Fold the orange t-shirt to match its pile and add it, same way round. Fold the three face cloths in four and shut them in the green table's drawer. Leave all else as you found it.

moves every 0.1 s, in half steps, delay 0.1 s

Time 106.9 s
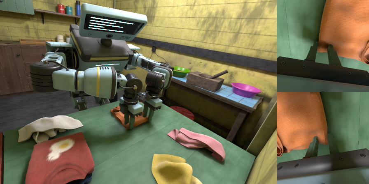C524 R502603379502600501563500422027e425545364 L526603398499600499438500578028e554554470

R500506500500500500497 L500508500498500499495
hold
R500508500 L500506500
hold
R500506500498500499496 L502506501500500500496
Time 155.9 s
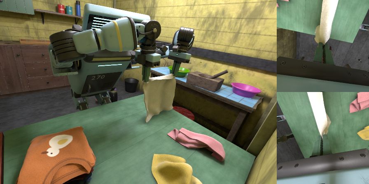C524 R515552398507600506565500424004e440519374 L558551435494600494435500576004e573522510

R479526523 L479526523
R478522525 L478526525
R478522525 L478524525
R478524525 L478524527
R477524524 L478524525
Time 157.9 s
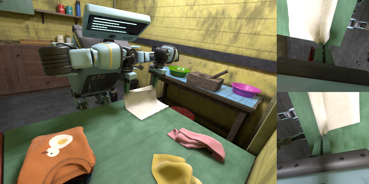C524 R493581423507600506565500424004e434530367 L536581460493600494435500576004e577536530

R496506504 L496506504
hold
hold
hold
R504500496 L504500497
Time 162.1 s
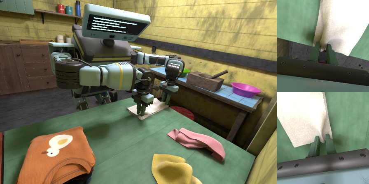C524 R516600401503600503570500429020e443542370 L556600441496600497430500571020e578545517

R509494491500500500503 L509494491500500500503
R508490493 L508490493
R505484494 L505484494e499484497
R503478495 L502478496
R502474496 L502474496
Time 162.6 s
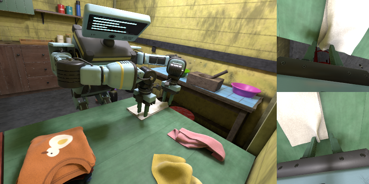C524 R518597399503600504570500429036e443541370 L558597439496600497430500571036e577543515

R501476498 L501478498
R503482499 L500482500
R500490500 L500490500
hold
R500500500
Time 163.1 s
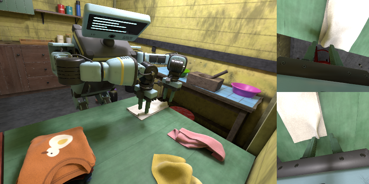C524 R518592399503600504570500429036e443538371 L559592438496600497430500571036e577541515

hold
hold
R496500498500502500500 L502498501499496502500
R496498496500504500500 L503496504497494505503
R493494492500508500500 L504494506496490507500
R489492490500510500500 L505492507496484509500
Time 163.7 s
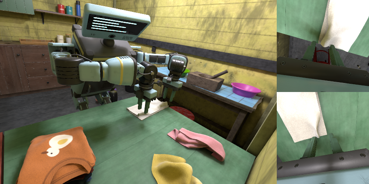C524 R517591398504600503567500426036e442538370 L559591439493600495427499568039e577541517

R486492488500510500500 L505490507496482512500
R484492487500512500500 L505488507496480513505
R483492485500512500500 L504490509494480513500
R482492487500512500500e482490491 L504492509494480513500
R484490487502514501500e484490492 L504492509496480513500
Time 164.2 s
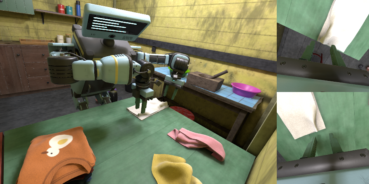C524 R513589394504600503560500420036e439537368 L560589441485598488417493555044e578542522

R483490485502514501500e480492490 L504494509496480513505e498500526
R482492487500512500500 L504494506494480513500
R482492487500512500500 L499494506494480513500
R479498487502512501500 L498500508497480514500
R479494487500512500500 L497500505497480514500
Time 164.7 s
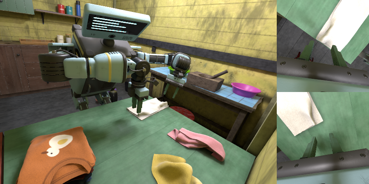C524 R508587391504600503549501413036e433535366 L561587443476595480409485538049e577543530

R479494487500512500500 L497500505500480513500
R479494487499512502503 L497500505502480514503
R479496487499512502500 L496502504504480515500
R480496486499514502500 L495502506504480515504
R479496487500514500500 L496502509503480513500
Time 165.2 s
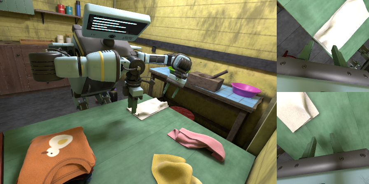C524 R502586387504600502537501407039e426535363 L560588445466591475406470518053e577545535

R477496488500512500504 L496502509503480513500
R477496488501512503500 L494504508504480515500
R477496488501512503500e480488495 L494504508504482515500
R477496488499512502500e478490495 L494506508504482515500
R477496488499512502504e476496495 L494506508503480513503
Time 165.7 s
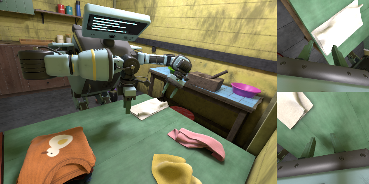C524 R497585384503600502527501404043e421533361 L558588447460587471409459501053e576546539

R477496488499512502500 L494506508503480513500
R474498489500512500500 L495506506504480515500
R474498489500514500500 L495508506504480515500
R474496489499514502503 L495508506502480514500
R474496489499512502500 L494508508502480514500
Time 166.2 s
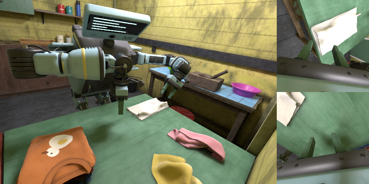C524 R490584381503600501515500401050e414533360 L557590448455582465417447483056e575548544

R474498489499512502500 L494508508504480515500
R474498489501512503500 L493510505504482513500
R472498488501512503504 L496512504504482513503
R471498490500512500500 L496512504504480515500
R471498490500512500500 L496512504502480514500
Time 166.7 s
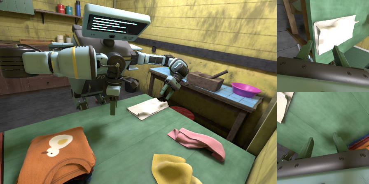C524 R481583378502600500502500400054e406533359 L555594450451577458431437464059e573550550

R471498490499512502500 L496512503502480514500
R470498492499514502504 L496514500504480515500
R470498492499514502500e470494501 L497516501504480513500e495498515
R471498490499512502500e470494501 L497518501503482513500e496498509
R471500490500510500500e470498501 L497528496501490507500
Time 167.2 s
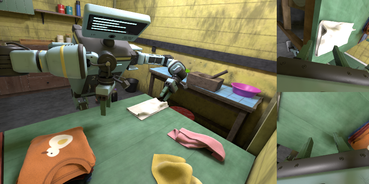C524 R474582375501600500491500400058e399533358 L554597451450572452446430452059e572550553

R475502492500510500500 L495538493
R480500495499508502500 L495538493
R488500496499506502503 L497528496
R494500499 L498514499
L500504500
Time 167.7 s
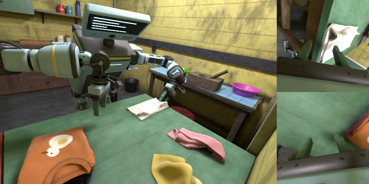C524 R469583374500600499483499401061e393533359 L553606450450571451449430451059e572553552

L500500500
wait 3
L500502500
L500506500
L500508500
L500510500
L500510500
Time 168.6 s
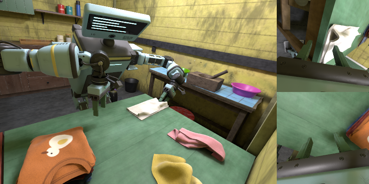C524 R469583374500600499483499401061e393533359 L553607450450571451449430451059e572553552

L500510500
L500508500
L500508500
L500508500
hold
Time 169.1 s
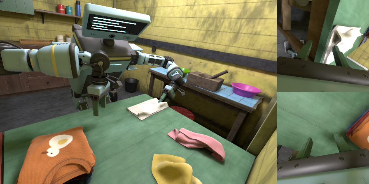C524 R469583374500600499483499401061e393533359 L553609450450571451449430451059e572554552

L500500500
hold
L500500500
hold
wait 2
L504502502
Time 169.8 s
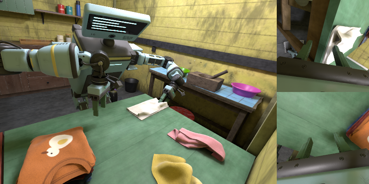C524 R469583374500600499483499401061e393533359 L553609450450571451449429451059e572554552

L508502506
L511500510
L511500510
L510502507
L510502507
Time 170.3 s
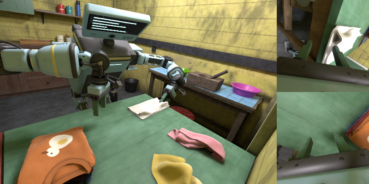C524 R469583374500600499483499401061e393533359 L555609452450571451449429451059e572553553

L509502509
L511502510
L510500507
L510500507
L506502505
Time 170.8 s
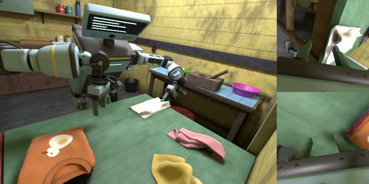C524 R469583374500600499483499401061e393533359 L558609454450571451449429451059e571553555

hold
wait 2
L498498499
L497496496500500500494
L496494496
L496494496500500500491
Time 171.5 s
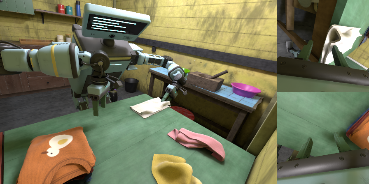C524 R469583374500600499483499401061e393533359 L558608454450571451449429451053e571553555

L496494496
L496494496500500500493
L496494496
L497494496500500500493
L497494496
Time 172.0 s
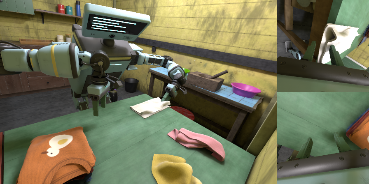C524 R469583374500600499483499401061e393533359 L557607453450571451449429451033e571553554

L496494496500500500493
L496492496
L497494496500500500490
L497494496500500500490
L496494498500500500495
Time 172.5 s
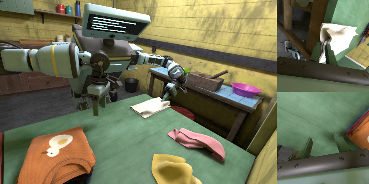C524 R469583374500600499483499401061e393533359 L556605452449571451449429451015e572553554

L496494496
L497494496
hold
hold
L500500500500500500495
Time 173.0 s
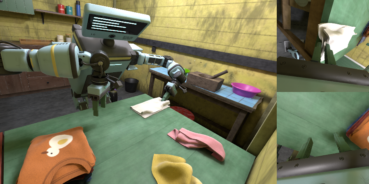C524 R469583374500600499483499401061e393533359 L555603451449571450449429451011e572552553

hold
hold
L500502500
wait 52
L500494500504500497500
L500486500506500492500
L496476498510502489500
